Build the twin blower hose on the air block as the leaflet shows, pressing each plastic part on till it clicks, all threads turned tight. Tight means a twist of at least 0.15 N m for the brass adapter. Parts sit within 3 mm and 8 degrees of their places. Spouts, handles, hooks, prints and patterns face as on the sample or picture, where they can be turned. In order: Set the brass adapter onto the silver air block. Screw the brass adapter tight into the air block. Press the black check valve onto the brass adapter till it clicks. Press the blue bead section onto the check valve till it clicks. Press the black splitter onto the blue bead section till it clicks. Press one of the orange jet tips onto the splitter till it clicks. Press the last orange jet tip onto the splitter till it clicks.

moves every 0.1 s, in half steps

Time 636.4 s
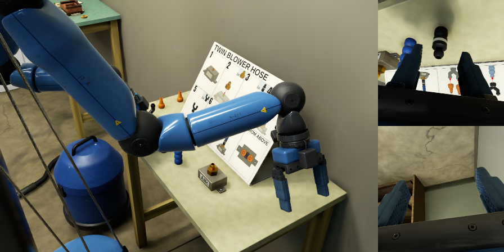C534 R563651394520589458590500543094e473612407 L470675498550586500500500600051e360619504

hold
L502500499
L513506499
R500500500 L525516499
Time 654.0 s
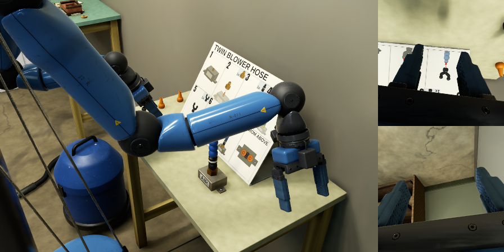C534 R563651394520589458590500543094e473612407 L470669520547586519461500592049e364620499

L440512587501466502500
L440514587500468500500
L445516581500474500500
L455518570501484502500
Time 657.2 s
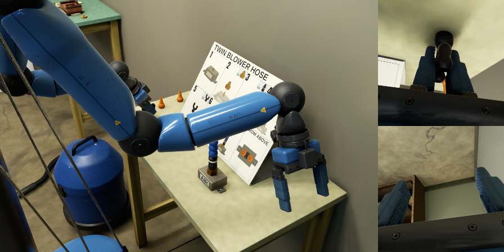C534 R563651394520589458590500543094e473612407 L464688550540587529441500581019e373622491

L500478500
L501456495
L514446476500508500500
L529442455500518500500
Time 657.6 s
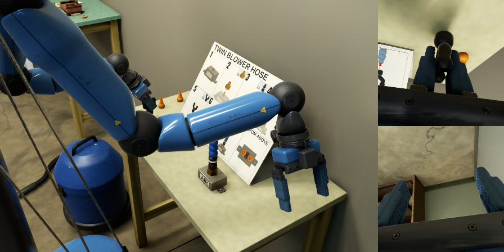C534 R563651394520589458590500543094e473612407 L466679546542587528445500583019e372622491

L543444435500530500500
L551450421500542500500
L555454412500550500500
L556456409497552499500
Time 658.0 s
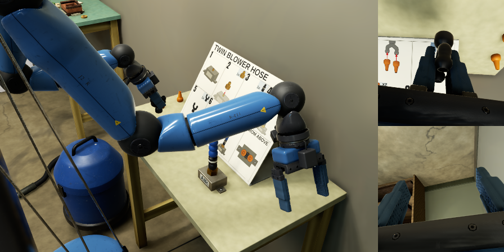C534 R563651394520589458590500543094e473612407 L475669531547587516469499595019e372622495

L554458410497554499500
L554456410500554500500
L554456410500552500500
L554458410497552499500
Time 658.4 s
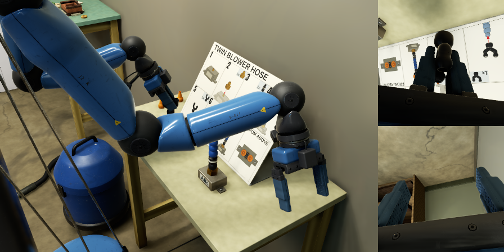C534 R563651394520589458590500543094e473612407 L488658509549587494513499599019e381624500

L551458410497554499500
L551456410500554500500
L552456411500552500500
L551458412498552501500
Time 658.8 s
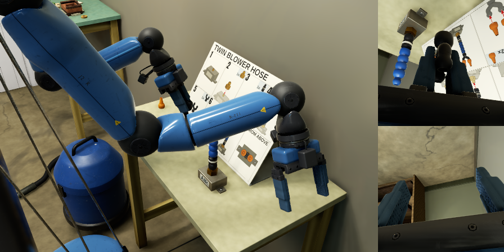C534 R563651394520589458590500543094e473612407 L500649489543587475551500586019e396624502

L548458412498552501500
L548456412500552500500
L549456413500550500500
L548458416498544501500
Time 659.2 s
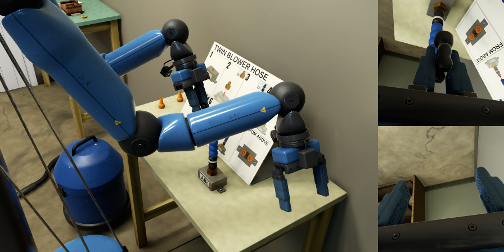C534 R563651394520589458590500543094e473612407 L510640470530587461580500561019e417620500

L545462423497532499500
L538470434499520498500
L525486455
L512500477
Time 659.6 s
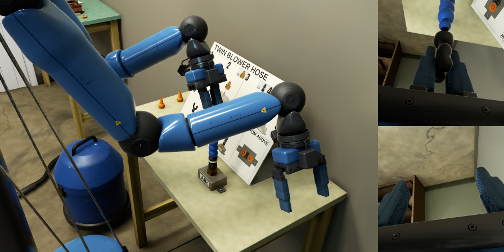C534 R563651394520589458590500543094e473612407 L517635457525587457587500550019e430614495

L505504492
L502500499500500500500
hold
hold
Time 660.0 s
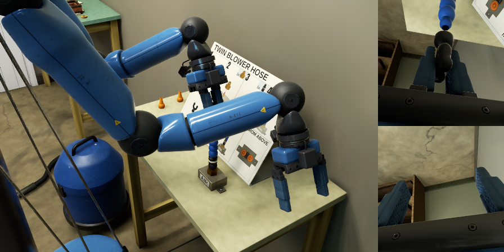C534 R563651394520589458590500543094e473612407 L518635456525587457587500550019e430614494

L501508502
L499518503
L498524501
L500526500
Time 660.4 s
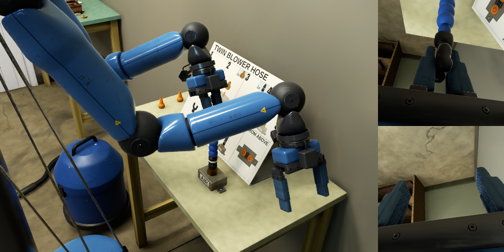C534 R563651394520589458590500543094e473612407 L518639457525587457587500550019e429615495

L500526500
L501528497
L502528496
L503536494
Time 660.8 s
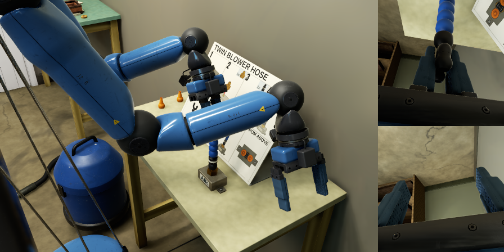C534 R562650394520589458590500543094e473612407 L518642457525587457587500550019e429615495

L503542494
L505546492
hold
L502546492
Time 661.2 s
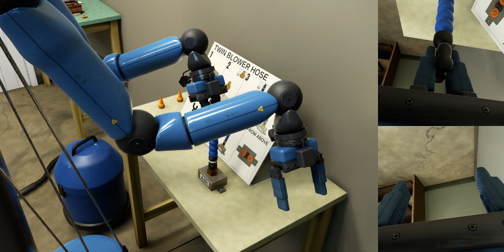C534 R562650394520589458590499543094e473612407 L518643456526587458587498550019e429615495

hold
hold
L499524498
L497508502
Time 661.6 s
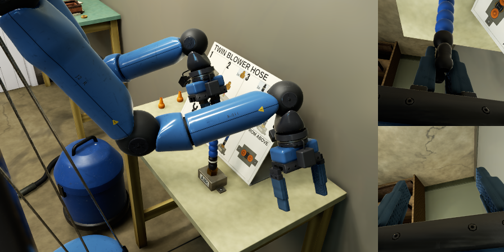C534 R562651394520589458590500543094e473612407 L518643456526587458587499550018e429615495

L498500501
L498496501
L497494499
hold
